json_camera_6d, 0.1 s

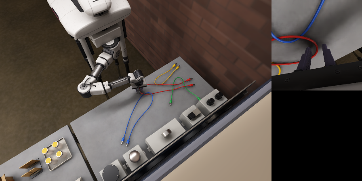R 27 -7 1295, 4 42 91, -98 19 -4, 29. Base. Camera 1177, -5 -46 -89
{"arm": {"position": [0.027, -0.007, 1.295], "rotation": [0.188, 0.886, -0.423, -0.981, 0.188, -0.043], "gripper": 0.029}, "base": [0.000, 0.000, 0.000]}

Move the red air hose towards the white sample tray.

{"arm": {"position": [0.028, -0.001, 1.307], "rotation": [0.188, 0.886, -0.424, -0.981, 0.188, -0.042], "gripper": 0.029}, "base": [0.000, 0.000, 0.000]}
